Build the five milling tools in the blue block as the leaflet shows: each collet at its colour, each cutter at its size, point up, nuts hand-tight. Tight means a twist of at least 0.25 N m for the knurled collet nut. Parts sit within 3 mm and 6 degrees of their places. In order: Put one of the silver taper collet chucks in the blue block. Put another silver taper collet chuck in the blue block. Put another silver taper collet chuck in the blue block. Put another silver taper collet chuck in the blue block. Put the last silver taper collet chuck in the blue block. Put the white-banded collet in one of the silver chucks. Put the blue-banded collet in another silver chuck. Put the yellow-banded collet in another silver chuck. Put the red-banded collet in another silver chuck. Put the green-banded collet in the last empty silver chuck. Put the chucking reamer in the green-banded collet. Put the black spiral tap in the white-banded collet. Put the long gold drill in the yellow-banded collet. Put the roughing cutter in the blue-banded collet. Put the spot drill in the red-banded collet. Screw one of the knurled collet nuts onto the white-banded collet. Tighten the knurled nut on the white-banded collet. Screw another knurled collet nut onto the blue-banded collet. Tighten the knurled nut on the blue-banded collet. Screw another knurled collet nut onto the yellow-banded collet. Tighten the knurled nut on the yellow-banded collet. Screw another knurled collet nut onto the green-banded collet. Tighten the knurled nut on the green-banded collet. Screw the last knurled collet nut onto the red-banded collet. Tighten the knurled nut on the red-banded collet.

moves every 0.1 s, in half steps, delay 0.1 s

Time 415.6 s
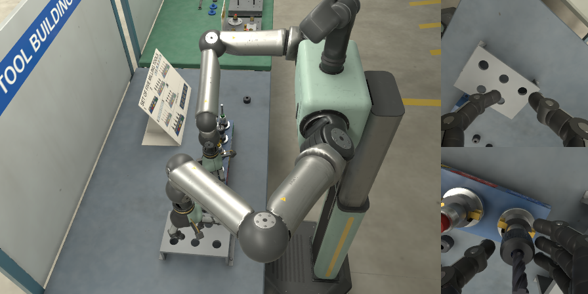C550 R478806470500600500543500410046t500468645i523530646m500532647r477530647e485692531 L464763386500600500410500456032t500526645i523397629m500476646r477398629e513674336

R504498501500390500500
R502498500500390500500
R502500500500392502500e502470474
R503498503498392501500
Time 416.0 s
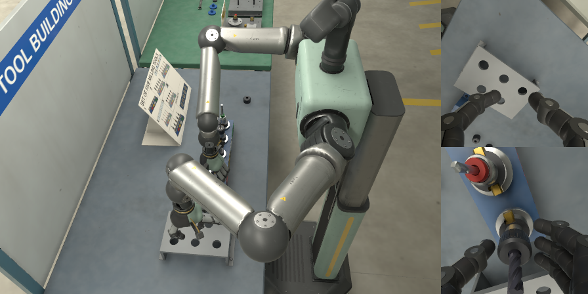C550 R478806470500600500595500470046t500468645i523531646m500531646r477531647e485685526 L464763386500600500410500456032t500526645i523397629m500476646r477398629e513674336

R503498503500392502500e502484490
R501498502500390502500e501494496
R502498500500390502500e500498500
R502498500500392502500e500500502
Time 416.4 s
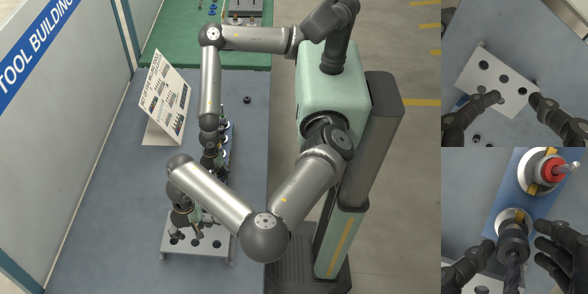C550 R478806470500600500587500548046t500468645i523531646m500531646r477531647e485681523 L464763386500600500410500456032t500526645i523397629m500476646r477398629e514674336

R504500501500392502500e499504496
R503498503500390502500e500502502
R501498502500390502500
R502498500500390502500e500498498
